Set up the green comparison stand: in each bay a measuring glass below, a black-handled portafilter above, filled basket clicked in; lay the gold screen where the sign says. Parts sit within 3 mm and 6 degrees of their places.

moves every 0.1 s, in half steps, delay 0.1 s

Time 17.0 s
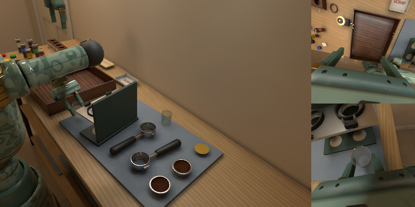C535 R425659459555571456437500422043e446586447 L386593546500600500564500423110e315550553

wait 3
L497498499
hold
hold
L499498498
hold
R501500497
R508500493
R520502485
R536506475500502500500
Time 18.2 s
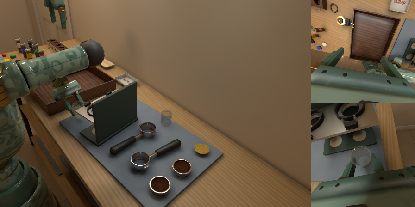C535 R426659458555571455437500423043e446586446 L386593546500600500564500423110e315550553

R548508468
R551508465
R547508464
R540506469
R531504474
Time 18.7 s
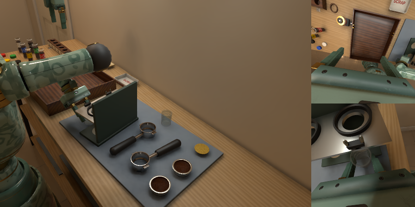C535 R437661450554571455436500423043e454585436 L386593546500600500564500423110e315550553

R520504485
R510506492
R503504497
R499502498500500500513
hold
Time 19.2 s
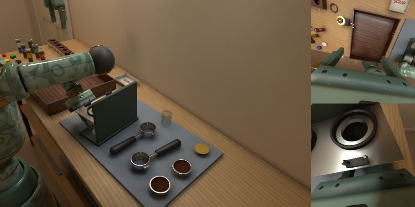C535 R442663446554571455436500423043e457585432 L386593546500600500564500423110e315550553

hold
R500500500
R498500501
R486504509
R473506520
R466506525
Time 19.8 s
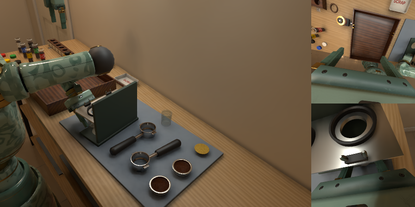C535 R440664448554571455436500423056e456586433 L386593546500600500564500423110e315550553

R468506524
R478506516
R486504509
hold
hold
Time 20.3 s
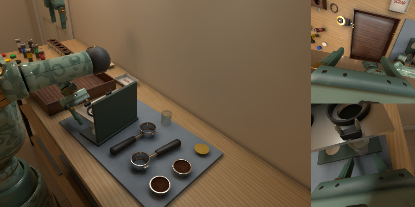C535 R435665452554571455436500423056e452589440 L386593546500600500564500423110e315550553

R500498500500500500465
hold
hold
hold
R501500497
R509500490
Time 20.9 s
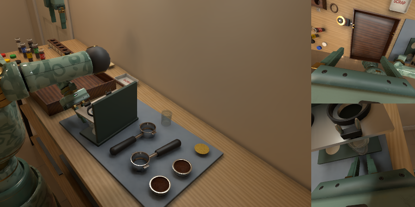C535 R435665452554571455436500423021e452589440 L386593546500600500564500423110e315550553

R520500485
R523500481
R524500479
R524498479
R522498479
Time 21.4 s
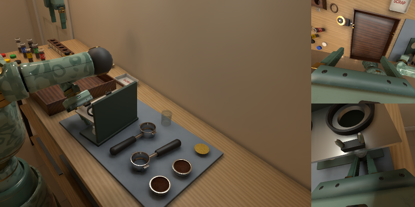C535 R439665449554571455436500423021e455587435 L386593546500600500564500423110e315550553

R518498485
R513500489
R508500493
hold
R501498497
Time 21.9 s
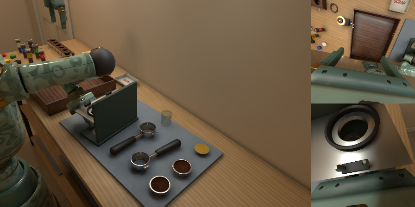C535 R443665445554571455436500423021e458586431 L386593546500600500564500423110e315550553

hold
hold
hold
R480494515
R460486531500500500540
R446476540500500500540
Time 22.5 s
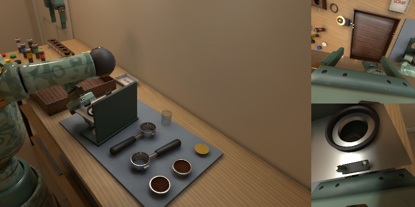C535 R442665446554571455436500423021e457586432 L386593546500600500564500423110e315550553

R441470544500500500533
R446472540
R460478531
R477488519
R488494508
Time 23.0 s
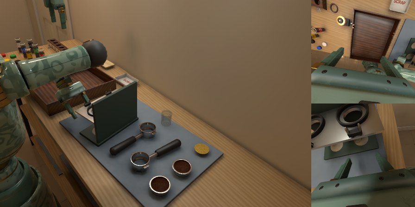C535 R429658457554571455436500423072e448584444 L386593546500600500564500423110e315550553

hold
hold
hold
R500480500
R502458499
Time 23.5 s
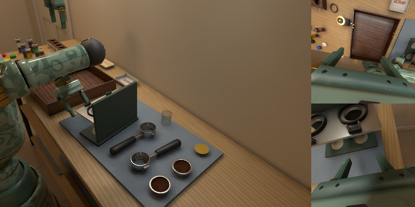C535 R428657458554571455436500423072e447584445 L386593546500600500564500423110e315550553

R508428499500498500500
R514406497499494498500
R529402498499488498500
R546406499499480498500
R564418496499474498500
